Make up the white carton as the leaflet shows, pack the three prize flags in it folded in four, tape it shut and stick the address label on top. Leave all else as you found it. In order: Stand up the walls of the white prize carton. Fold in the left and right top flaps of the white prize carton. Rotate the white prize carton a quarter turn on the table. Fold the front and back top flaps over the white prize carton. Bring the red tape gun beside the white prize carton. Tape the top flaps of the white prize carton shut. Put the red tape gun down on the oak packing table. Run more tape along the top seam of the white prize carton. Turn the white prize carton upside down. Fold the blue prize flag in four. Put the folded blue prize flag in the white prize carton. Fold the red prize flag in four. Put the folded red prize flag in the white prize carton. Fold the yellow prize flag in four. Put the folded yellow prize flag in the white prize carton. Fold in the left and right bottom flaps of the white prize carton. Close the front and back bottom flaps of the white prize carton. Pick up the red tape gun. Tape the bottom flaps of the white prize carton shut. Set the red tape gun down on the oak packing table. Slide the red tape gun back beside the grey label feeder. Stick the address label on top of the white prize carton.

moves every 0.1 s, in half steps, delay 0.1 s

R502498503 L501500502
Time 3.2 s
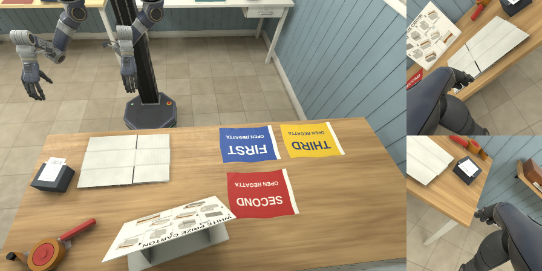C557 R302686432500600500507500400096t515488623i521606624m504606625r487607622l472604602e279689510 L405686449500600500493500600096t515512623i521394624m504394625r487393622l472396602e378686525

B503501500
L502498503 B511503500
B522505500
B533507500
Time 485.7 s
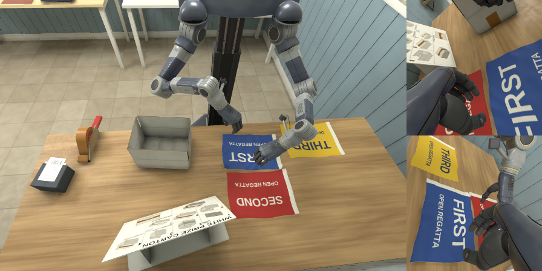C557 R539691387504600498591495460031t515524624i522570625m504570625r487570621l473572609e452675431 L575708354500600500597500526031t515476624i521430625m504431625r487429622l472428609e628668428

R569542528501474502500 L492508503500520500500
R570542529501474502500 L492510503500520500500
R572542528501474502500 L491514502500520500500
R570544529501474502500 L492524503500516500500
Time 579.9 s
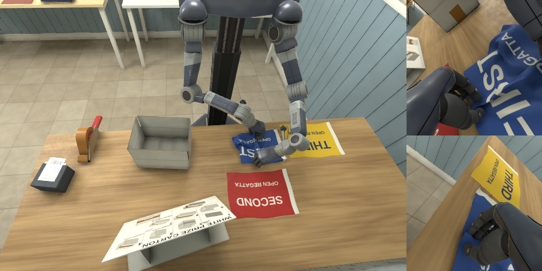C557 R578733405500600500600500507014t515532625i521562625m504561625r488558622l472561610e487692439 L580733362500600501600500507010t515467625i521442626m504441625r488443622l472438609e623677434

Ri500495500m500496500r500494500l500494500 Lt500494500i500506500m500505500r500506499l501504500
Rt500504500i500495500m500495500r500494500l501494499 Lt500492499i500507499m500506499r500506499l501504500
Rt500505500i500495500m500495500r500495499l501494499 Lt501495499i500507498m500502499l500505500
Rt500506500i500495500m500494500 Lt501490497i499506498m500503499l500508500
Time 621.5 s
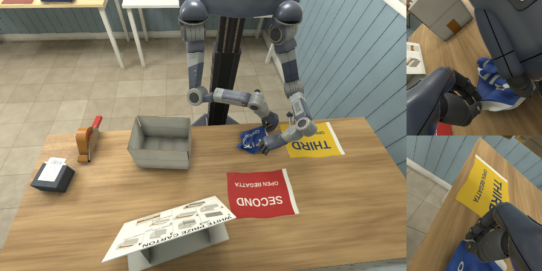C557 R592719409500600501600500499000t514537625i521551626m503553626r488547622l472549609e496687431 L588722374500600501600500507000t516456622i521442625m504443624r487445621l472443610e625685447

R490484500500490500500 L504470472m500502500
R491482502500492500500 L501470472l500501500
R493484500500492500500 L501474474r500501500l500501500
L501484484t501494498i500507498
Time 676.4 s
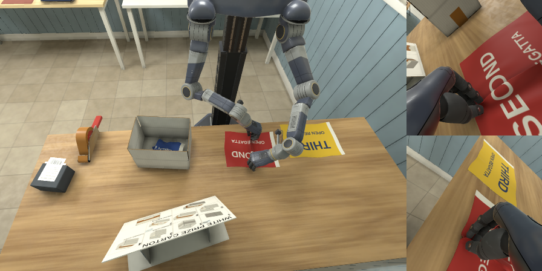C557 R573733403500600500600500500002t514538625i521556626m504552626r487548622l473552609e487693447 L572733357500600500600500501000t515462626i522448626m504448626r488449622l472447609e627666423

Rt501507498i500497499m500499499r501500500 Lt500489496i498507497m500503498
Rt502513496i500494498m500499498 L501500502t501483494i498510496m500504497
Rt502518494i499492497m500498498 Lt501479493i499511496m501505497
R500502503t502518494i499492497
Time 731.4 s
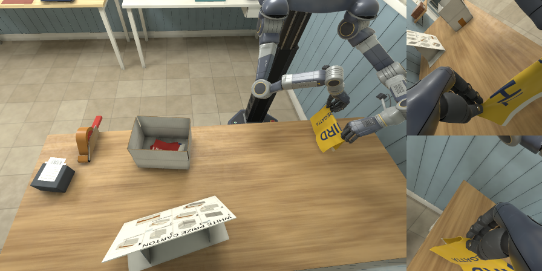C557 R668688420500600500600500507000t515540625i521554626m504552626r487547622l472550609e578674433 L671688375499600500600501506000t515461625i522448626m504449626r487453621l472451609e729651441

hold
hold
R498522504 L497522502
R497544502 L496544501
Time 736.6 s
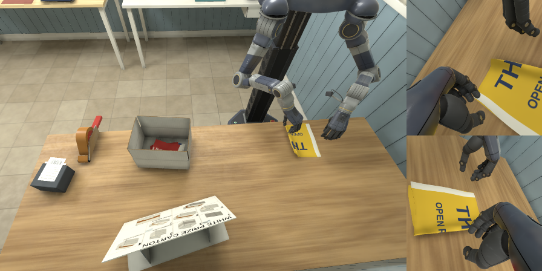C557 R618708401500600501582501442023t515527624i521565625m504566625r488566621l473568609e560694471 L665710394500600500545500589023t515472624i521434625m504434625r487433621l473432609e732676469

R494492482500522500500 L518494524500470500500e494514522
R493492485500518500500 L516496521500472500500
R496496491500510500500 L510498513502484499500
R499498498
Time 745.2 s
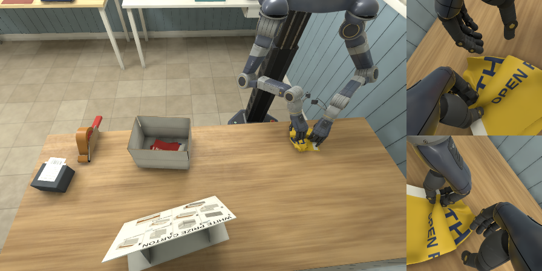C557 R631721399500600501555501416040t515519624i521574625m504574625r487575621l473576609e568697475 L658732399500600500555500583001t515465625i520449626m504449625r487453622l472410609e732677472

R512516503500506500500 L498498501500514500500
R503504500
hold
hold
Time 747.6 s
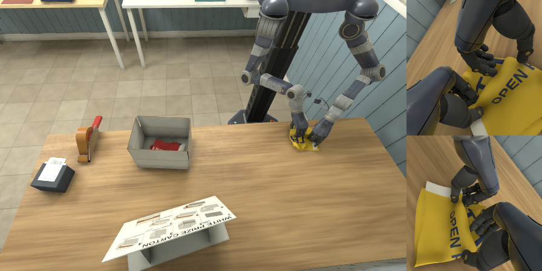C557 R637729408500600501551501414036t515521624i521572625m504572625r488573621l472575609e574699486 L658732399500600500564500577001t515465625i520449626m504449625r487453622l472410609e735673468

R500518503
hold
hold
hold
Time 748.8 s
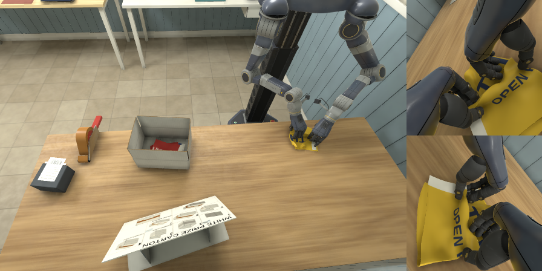C557 R637733408500600500551500414028t515525624i521569625m504567625r488568621l472570609e575699489 L658732399500600500564500577001t515465624i520449626m504449625r487453622l472410609e735673468

Rt500504500i500495500m500495500r500495500l500495500
Rt500504500i500494500m500495500r500495500l500495500
Rt500504500i500493499m500495500r500495500l500495500
Rt500504500i500492499m500495500r500495500l500495500
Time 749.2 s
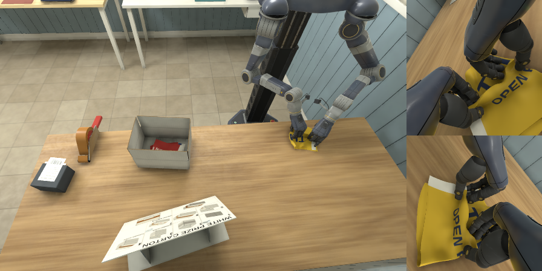C557 R637733408500600500551500414019t515530624i521565626m504561625r488561622l472563609e575699489 L658732399500600500564500577001t515465624i520449626m504449625r487453622l472410609e735673468

R497500502t500504500i500492499m500495500r500495500l500495500
Rt500504500m500495500r500495500l500495500
Rt499504500i500494500m500495500r500495500l500495500
R500502503t499505500i500494500m500494500r500495500l501495500
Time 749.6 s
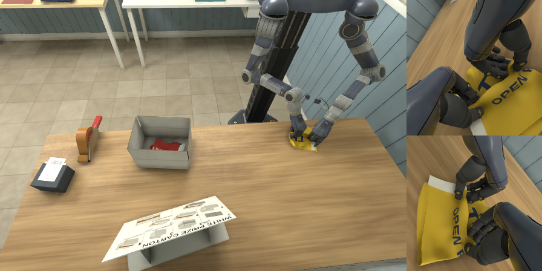C557 R637733408500600500551500414008t516534624i521559626m504555626r487555622l472557609e575699489 L658732399500600500564500577001t515465624i520449626m504449625r487453622l472410609e735673468

Rt500505500i500493499m500494500r500495500l501495500
Rt500506500i499491499m500494500r500495500l500495500 Lt501484495
Rt500507500i499496499r500496500l500496500
Rt500507498i499495498m500496498
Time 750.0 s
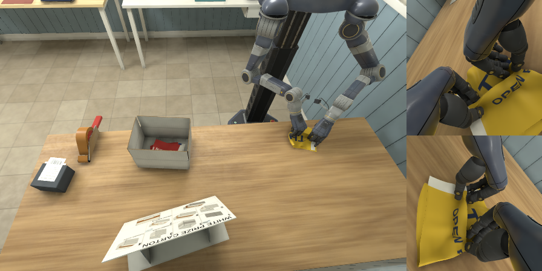C557 R637732408500600500551500414003t515535626i521555627m504551627r487549622l472551609e575699489 L658732399500600500564500577001t515465625i520448626m504449625r487453622l472410609e735673468

R497504502t501513496i499491497m501494497 Li500511496
R497502502t501519493i499488496m501492496
Rt502520493i499487496 Lm501505498
hold
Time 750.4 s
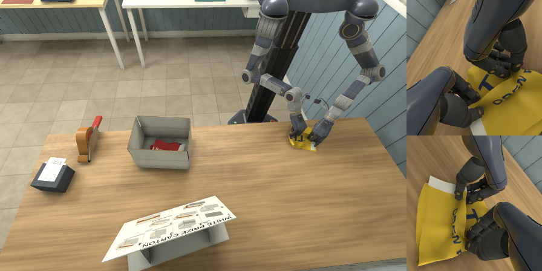C557 R637732408500600500551500414000t515538625i521553626m504550627r487547622l472549609e575699489 L658732399500600500564500577001t516465625i521448626m504449625r487453622l472410609e735673468

R497504502
hold
hold
R496492498500496500500 L501488502500498500500
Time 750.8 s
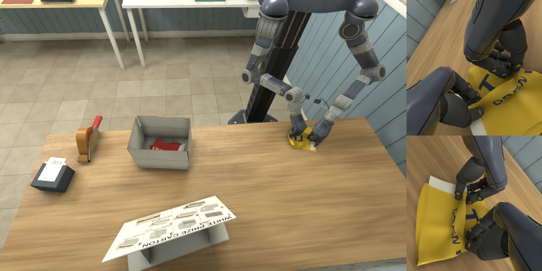C557 R637732408500600500551500414000t515537625i521552626m504550627r487547622l472549609e575699489 L658732399500600500564500577001t516465625i521449626m504449626r487453622l472410609e735673468

R496480495500492500500 L502478503500494500500
R495474494500490500500 L502474506500494500500
R496472495500490500500 L501474504500494500500
R496470495500490500500 L501474504500494500500
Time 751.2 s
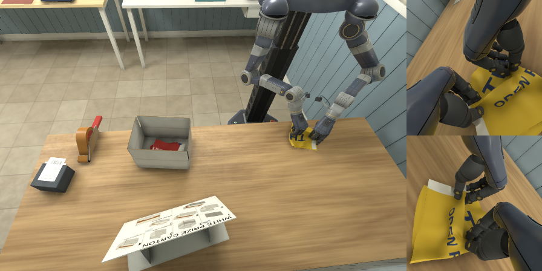C557 R637728407500600500556500417000t515538625i521552626m504549627r487547622l472549609e574699486 L658727400500600500561500579001t516464625i521448626m504449626r487453622l472410609e736673469

R498470494500490500500 L500474507500494500500
R498472494500490500500 L502474506502494499500
R498472494500490500500 L502476506502494499500
R495472494500490500500 L499476506499494498500
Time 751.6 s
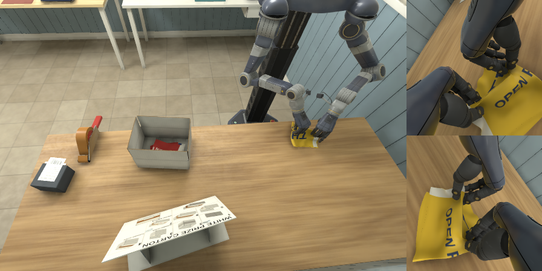C557 R637722406500600500562500422000t515538625i521552626m504550627r487547622l472549609e571698480 L659722401500600501557500582001t516464625i521448626m504449626r487453622l472410609e736673470

R496474495500490500500 L501476504500494500500
R499484498 L501484504500496500500
hold
hold
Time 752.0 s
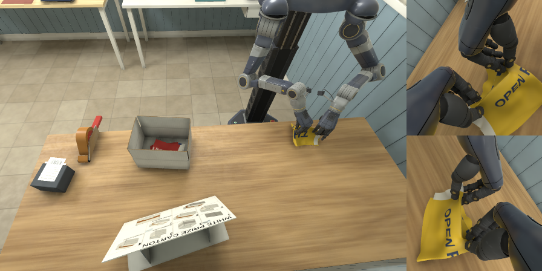C557 R637718404500600500567500425000t515538625i521552626m504550627r487547622l472549609e569697474 L659718401500600500554500584001t516464625i521448626m505449626r487453622l472410609e736673470

hold
R499468498500494500500 L500468503500496500500
R501438494500490500500 L502438503500490500500e507480482
R502428493500488500500 L502430503500488500500e507476477
R502430493500488500500 L502430503500490500500
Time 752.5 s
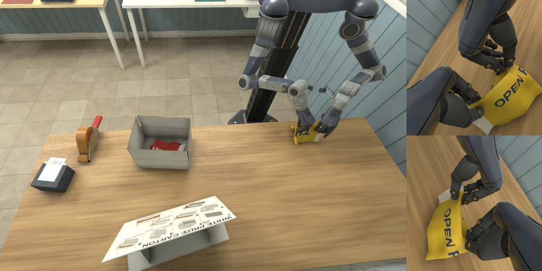C557 R637711404500600500569500428000t515538625i521552626m504550627r487547622l472549609e567695468 L659711401500600500551500586001t516464625i521448626m505449626r487453622l472410609e737671468

R502430493500490500500 L504430502502490499500
R504428495503490500500 L506428501503490498500
R505428494506492501500e496456425 L504428499504494499500
R504430492507496500500e500452427 L505430496508496501500
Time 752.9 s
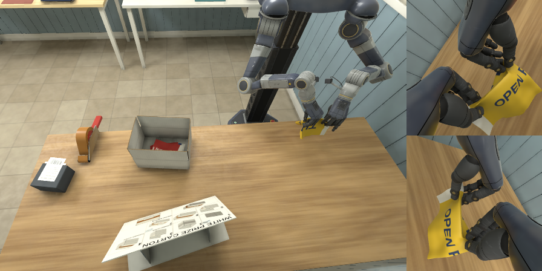C557 R638696402500600501575501434000t516538625i521552626m504550627r487547622l472549609e565688453 L660696401500600501544499590001t516465625i521448626m505449626r487453622l472410609e737666462

R504430492510496500500 L506432495510496500500
R506430491510496500500 L506430495509496498500e501452459
R506430491508496501500 L506430495508496501500e499450463
R505430494507496500500 L506430495508496501500e499452466
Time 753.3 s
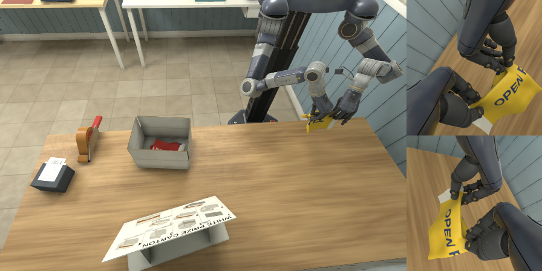C557 R639680400500600508577505437000t516538625i521552626m504550627r487547622l472549609e566678438 L662680400500600507541493591001t515465625i521448626m505449626r487453622l472410609e738657453

R505430494507496500500 L508430497507496500500
R507430492508496501500 L506430498509496498500
R507430492508496501500e514438456 L506430495510496500500
R504436492507496500500e501434462 L506434495508496501500
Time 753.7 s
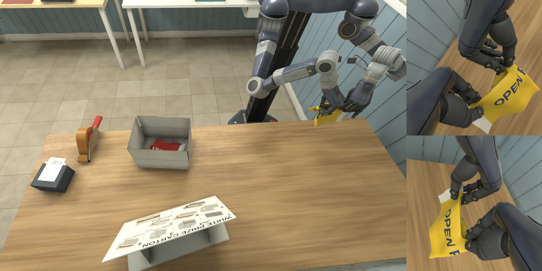C557 R641664398499599514579509440000t516538625i521552626m504550627r487547622l472549609e570666428 L663665399499599514538488592001t515465625i521448626m505449626r487453622l472410609e737646446

R502460496504498499500e493456478 L502460499
hold
L500498503
hold
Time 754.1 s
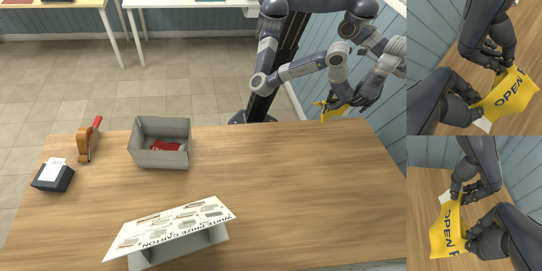C557 R642655397499598517580511442000t516538625i521552626m504550627r487547622l472549609e570657422 L664656398499598517536484592001t515465625i521449626m505449626r487453622l472410609e736640443

hold
hold
hold
B500496500
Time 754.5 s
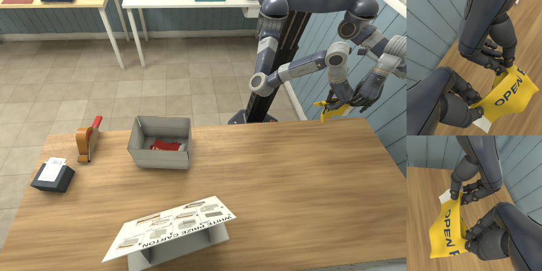C557 R642656397499598517580511442000t516538625i521552626m504550627r487547622l472549609e570657422 L664655398499598517536484592001t515465625i521449626m505449626r487453622l472410609e736640443

B501490499
R494498502 B502484499
B502478499
B503472498
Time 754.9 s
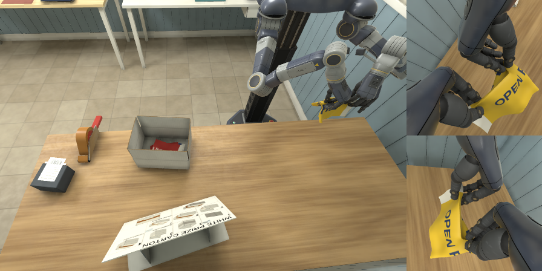C557 R637655396499598517580511441000t516538625i521552626m504550627r487547622l472549609e563657421 L659656398498598517537485592001t515465625i521449626m505449626r487453622l472410609e729640441

B503467498
B504462498
B504457497
B505452497
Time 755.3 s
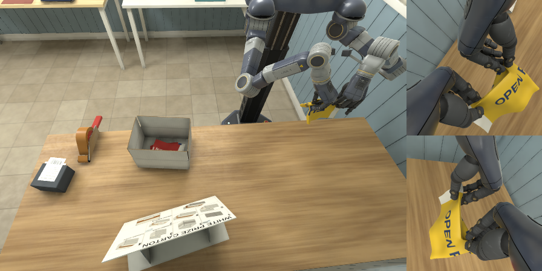C557 R623655394499598517580511441000t516538625i521552626m504550627r487547622l472549609e551657420 L645656395499598517537484592001t515465625i521449626m505449626r487453622l472410609e717640439

B505447497
B506443497
B506440496
B506438496
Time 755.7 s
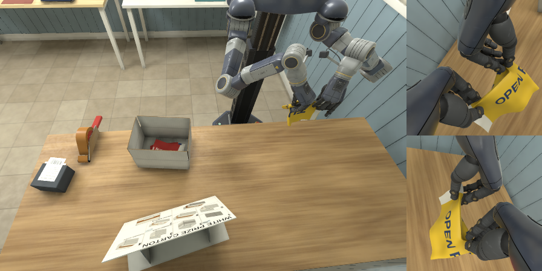C557 R598655390499598517579511440000t516538625i521552626m504550627r487547622l472549609e527657417 L621656392499598517538484591001t515465625i521449626m505449626r487453622l472410609e693640434

B506435496
B506432496
B507431496
B507430496
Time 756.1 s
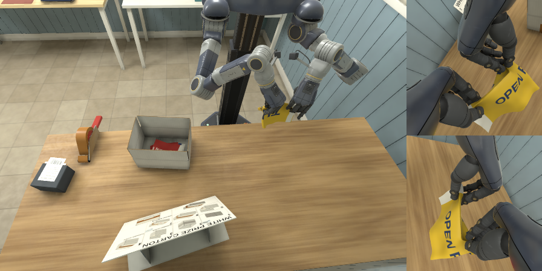C557 R568655386499598517579511439000t516538625i521552626m504550627r487547622l472549609e497657414 L591656387499598517539484591001t515465625i521449626m505449626r487453622l472410609e663640429

B507429496
B507429496
B507429496
B507430495
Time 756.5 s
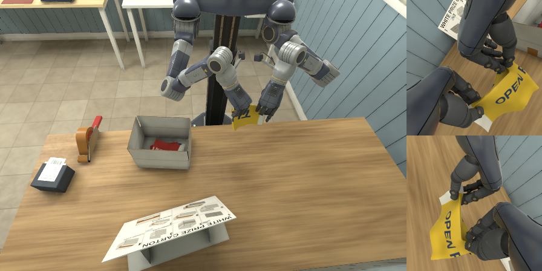C557 R535655382500598517578511438000t516538625i521552626m504550627r487547622l472549609e464657411 L557656383499598517540484590001t515465625i521449626m505449626r487453622l472410609e631640424

B506432495
B506434496
B506436497
B506439497
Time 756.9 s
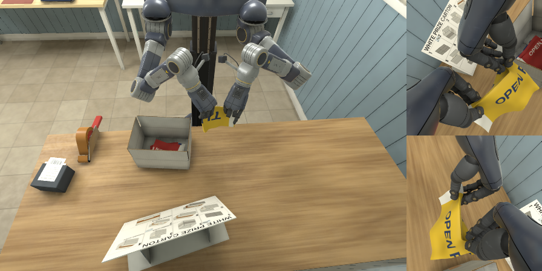C557 R502655378500598517577511437000t515538625i521552626m504550627r487547622l472549609e432657408 L525656379500598517541484590001t515465625i521449626m505449626r487453622l472410609e599640419

B506442496
B506446496
B505450497
B504454498
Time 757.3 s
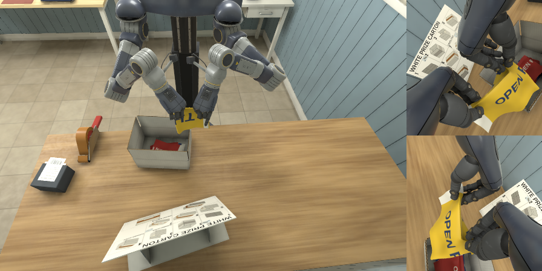C557 R475655376500598517576511436000t515538625i521552626m504550627r487547622l472549609e405657406 L497655376500598517542484589001t515465625i521449626m505449626r487453622l472410609e572640415

B504459498
B503465498
B503471498
B503476498
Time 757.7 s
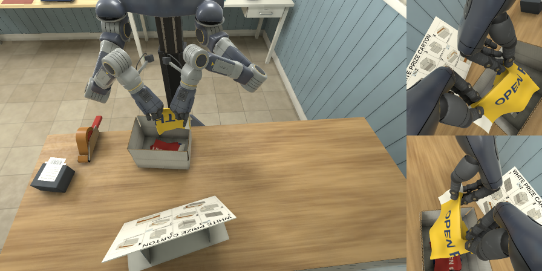C557 R453655374500598517576511436000t515538625i521552626m504550627r487547622l472549609e383657405 L476655374500598517543484589001t515465625i521449626m505449626r487453622l472410609e550640413

B502481499
B501487499
B501494500
hold
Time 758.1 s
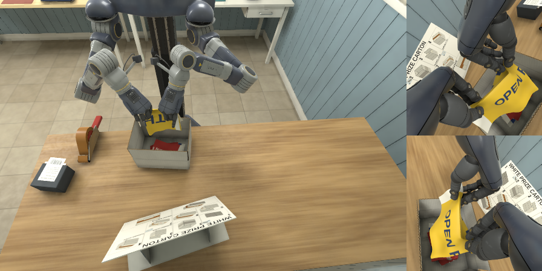C557 R446656373501598517576511435000t515538625i521552626m504550627r487547622l472549609e377657405 L468656373500598517543484589001t515465625i521449626m505449626r487453622l472410609e544640412

hold
hold
hold
hold
